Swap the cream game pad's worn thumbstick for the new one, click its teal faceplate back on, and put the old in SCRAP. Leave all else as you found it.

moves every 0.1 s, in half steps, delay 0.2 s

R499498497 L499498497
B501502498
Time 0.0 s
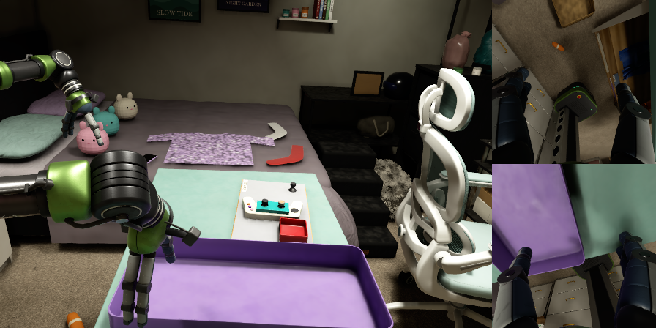C525 R468619379502600501478502402126t500425646i512574647m488574647e379556339 L378620551501600502588500452126t500575645i512426647m488426647e331553477

B503508493
R498500499 L498498499 B506517486
B509526479
B512534473
B515541467
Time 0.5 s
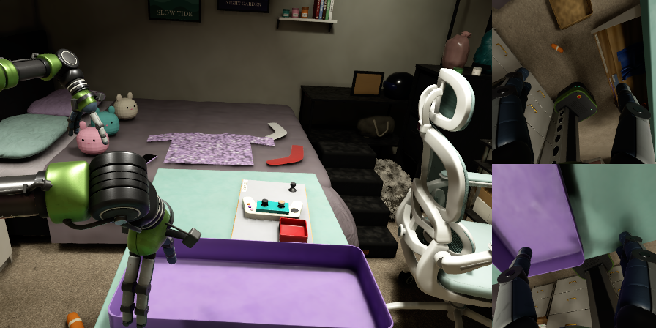C525 R469619378502600502475502403126t500425646i512574647m488574647e379556342 L383619553501600503586500450126t500575645i512426647m488426647e333552481

B518547462
B520552457
B522555454
B523558452
B523560450
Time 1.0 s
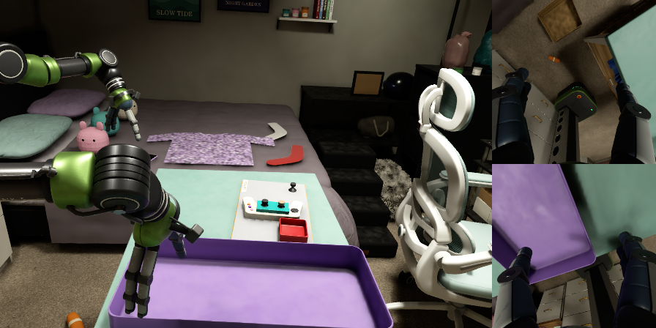C525 R470619384502600501462502408126t500425646i512574647m488574647e377556358 L410620568502600502578500438126t500575645i512426647m488426647e349552501

B523560450
B523559451
B523558452
B521555454
B519550458
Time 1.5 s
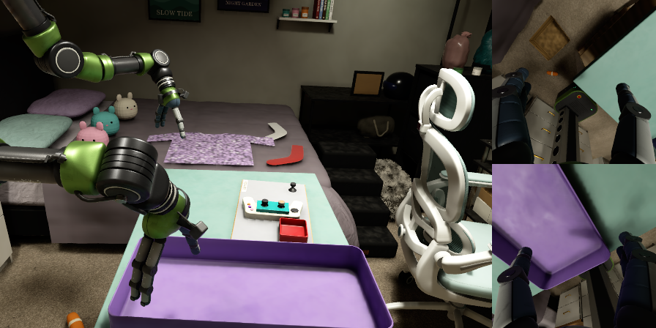C525 R474619388503600500445502416126t500425646i512574647m488574647e377556380 L449620581502600502565500424126t500575645i512426647m488426647e376552526

B517544463
B515539468
B512532474
B509524480
B505515487
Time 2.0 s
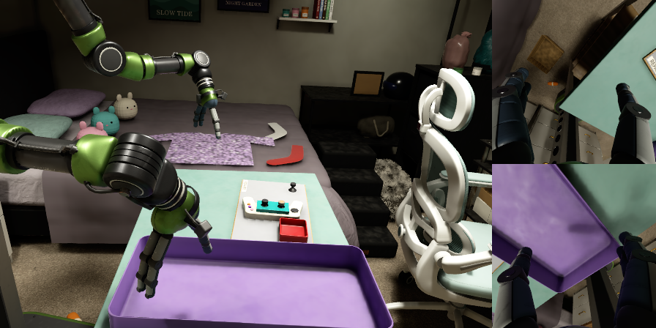C525 R477619391502600500434502425126t500425646i512574647m488574647e380556398 L480620585502600501554500416126t500575645i512426647m488426647e402553542

B502507494
hold
hold
hold
hold
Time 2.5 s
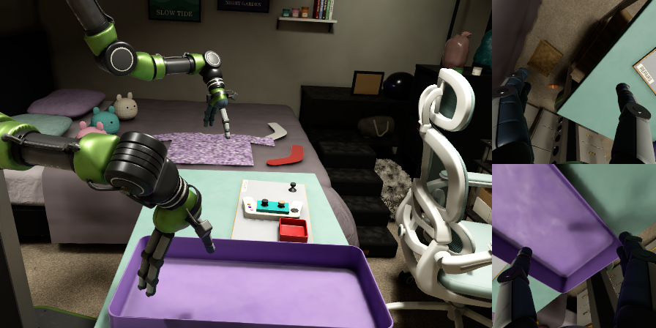C525 R477619391503600500431502427126t500425646i512574647m488574647e381556403 L487620585502600501551500414126t500575645i512426647m488426647e409553546

hold
L508474484500504500500t500493500i500507500m500507500
R499494502 L515444462500510500500t500488500i500512500m500512500
R503470514497496498500 L524418439502516501500t500488500i500512500m500512500
R509442533494490494500 L529406423502518501500t500489500i500511500m500511500
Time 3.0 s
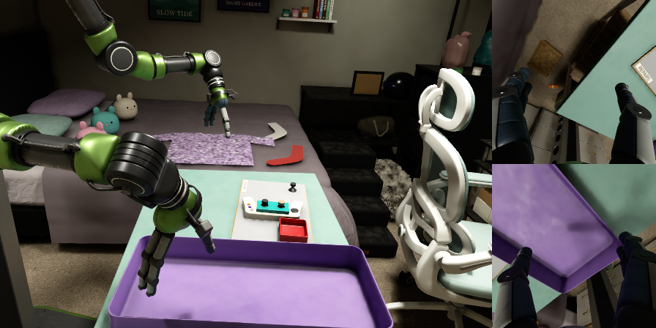C525 R478619392502600500431502427126t500425646i512574647m488574647e381556403 L488618584502600501550500414125t500572646i512430647m488430647e409553546

R518416555491484492500 L535404415502520501500t500489500i500511500m500511500
R526402573489482491500 L540408411500520500500t500489500i500511500m500511500
R532400586487482491500 L543416406499520502500t500489500i500511500m500511500
R535402593487482491500 L545420403499520502500t500489500i500511500m500511500
R537408596488480489500 L546426398501520503500t500489500i500511500m500511500
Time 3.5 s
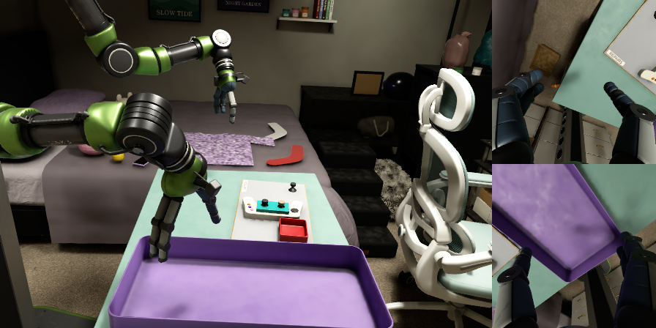C525 R481605401507600495438500421126t500425646i512574647m488574647e381556406 L495599568502600502538501407089t500554646i512447647m488447647e412553541

R537412599488480489500 L545430396502522501500t500499500i500500499m500500499
R538420602488480489500 L547434392500522500500t500487498i500510499m500510499
R539426608488480489500 L549438391500520500500t500497500i500503500m500503500
R541432611488480489500 L550444389500520500500t500495500i500505500m500505500
R544436615488480489500 L549448386499520502500t500486498i500512499m500512499
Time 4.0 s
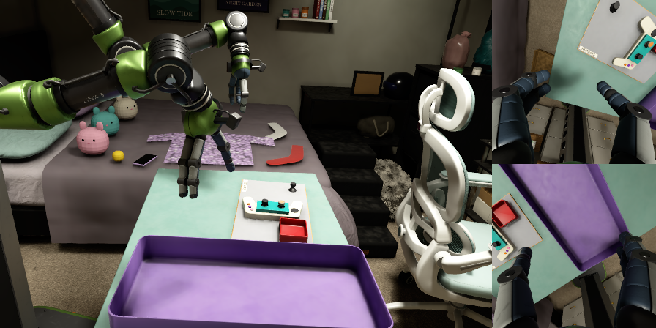C525 R490587422516598486450496414126t500425646i512574647m488574647e388554413 L506584546501600503523502403065t500541645i512459646m488459646e420550536

R544442618488480489500 L550454385499520502500t500499500i500501500m500501500
R544448618488480489500 L551456383500520500500t500502500
R543454620488480489500 L552462381502520501500
R545460621488480489500 L554466380502520501500
R545466624488480489500 L554472380500520500500i500499500m500499500
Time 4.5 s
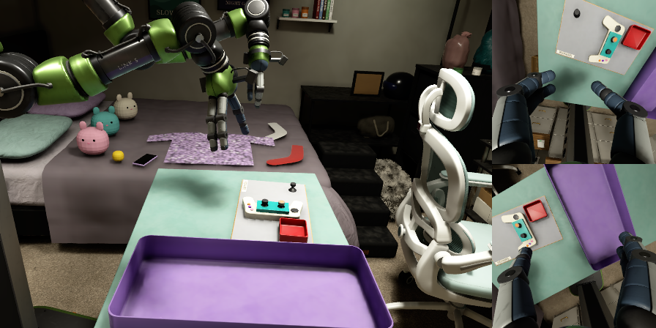C525 R500574447526595480463490408126t500425646i512574647m488574647e398547423 L517574522500600503508503400056t500537645i512463646m488463646e432544528

R545472624488480489500 L552478381500520500500
R542480617489482488500 L548486388500520500500
R538488602491484489500 L542490401500516500500
R522494568 L525494433500510500500
R509496533
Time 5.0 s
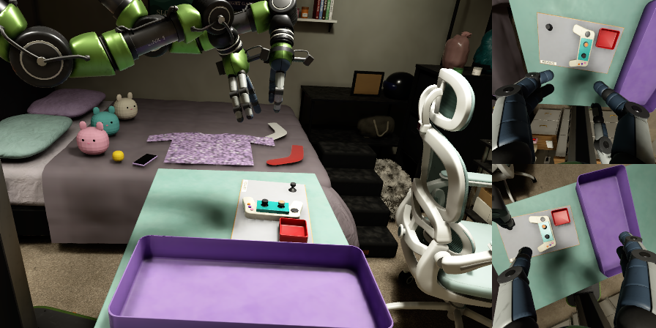C525 R511568474535590475475484405126t500425646i512574647m488574647e408537437 L529569497500600504493504400060t500539645i512462646m488462646e445533517

hold
hold
hold
hold
hold
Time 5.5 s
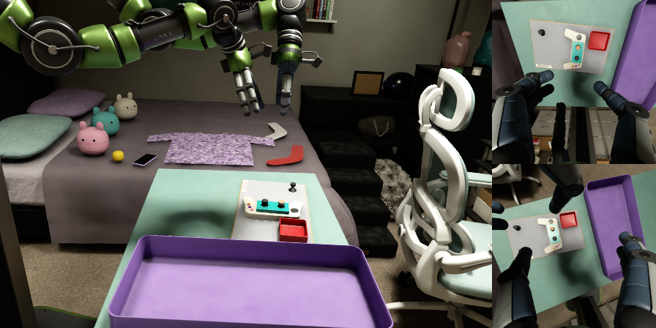C525 R513568480538589475478483404126t500425646i512574647m488574647e410532442 L532569491500600504490504401060t500539645i512462646m488462646e448528513

hold
R496498495 L495498497
hold
hold
hold
hold
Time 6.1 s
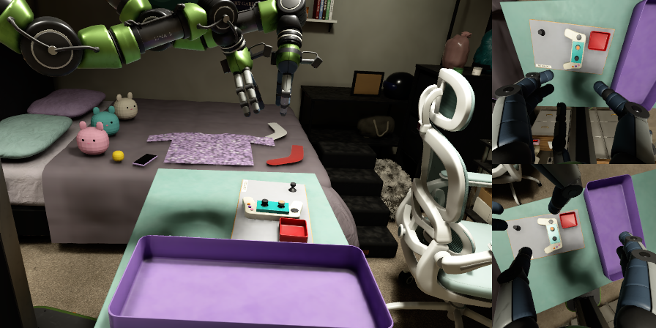C525 R513568480538589475478483404126t500425646i512574647m488574647e410532441 L532569491500600504490504401060t500539645i512462646m488462646e448529513

hold
R496502499 L497502498
R497510498e504508501 L497510498e504508501
R495522497e504520501 L496520499e504520501
R497534498e504534501 L496532499e504534501
R497544498e504542501 L498542499e504542501
R497554498e504548501 L498554499e504548501
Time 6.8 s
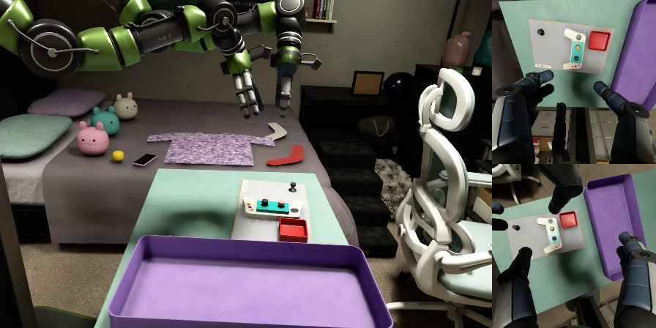C525 R513570480538589475478483404126t500425646i512574647m488574647e410534441 L532571491500600504490504401060t500539645i512462646m488462646e448530513

R497562498e503550499 L497562498e503550499
R497558498e503548499 L497560498e503550499
R496554499e504548501 L496554499e503548499
R496550499e504546501 L497548498e504548501
R496550499e504548501 L496548499e504548501
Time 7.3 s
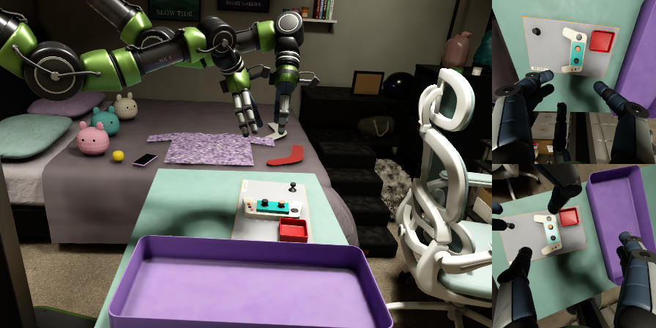C525 R513582479538589475478483404126t500425646i512574647m488574647e410545441 L532583491500600504491504401060t500539645i512462646m488462646e448541513

R497552498e504548501 L497550498e504548501
R497550498e504548501 L497550498e504548501
R497550498e504548501 L498550499e504548501
R497548498e504548501 L498548499e504548501
R497550498e504548501 L496550499e504548501
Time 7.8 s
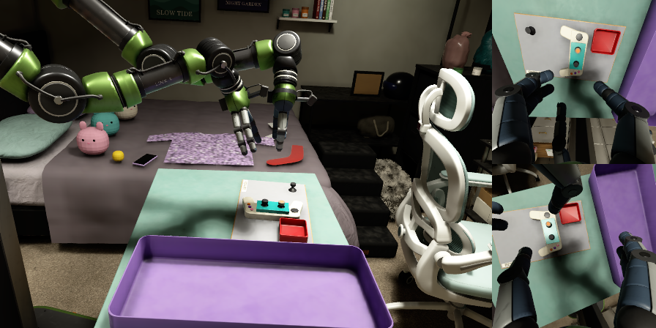C525 R513593480538589475478483404126t500425646i512574647m488574647e410556441 L532594491500600504490504401060t500539645i512462646m488462646e448552513

R497550498e504546501 L496548499e503548499
R498548499e504546501 L496548499e503546499
R498550499e504546501 L497548498e504546501
R498548499e504546501 L497548498e504546501
R497550498e504546501 L498548499e504546501
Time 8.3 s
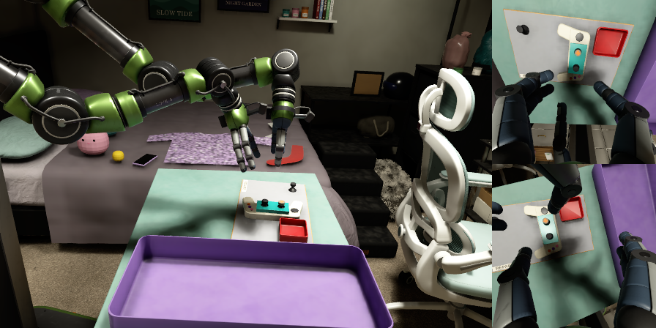C525 R513604479538589475478483404126t500425646i512574647m488574647e410567441 L532605491500600504490504401060t500539645i512462646m488462646e448563513

R497548498e504546501 L498550499e504546501
R496548499e504548501 L498550499e504546501
R496548499e504548501 L497548498e503548499
R496548499e504548501 L497548498e503548499
R497548498e504546501 L497546498e503548499
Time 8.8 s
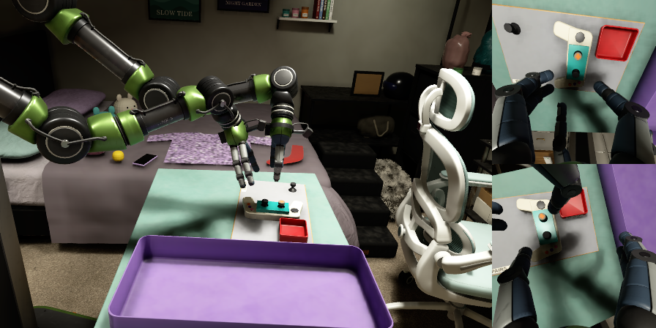C525 R513615479538589475478483404126t500425646i512574647m488574647e410578441 L532616491500600504490504401060t500539645i512462646m488462646e448574513

R497548498e504546501 L496548499e503548499
R498548499e504546501 L497546501e504546501
R498546499e504546501 L497546501e504546501
R498540499e506546502 L498540499e506546499
R497532498e506540502 L497532498e506540499
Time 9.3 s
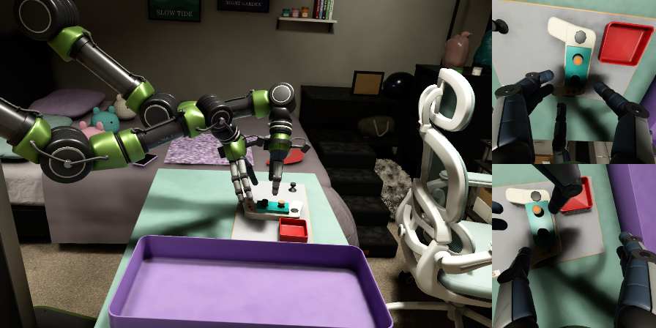C525 R513626479538589475478483404126t500425646i512574647m488574647e410589441 L532627491500600504490504401060t500539645i512462646m488462646e448585513

R497520498e504526501 L497520498e504526501
hold
hold
hold
hold
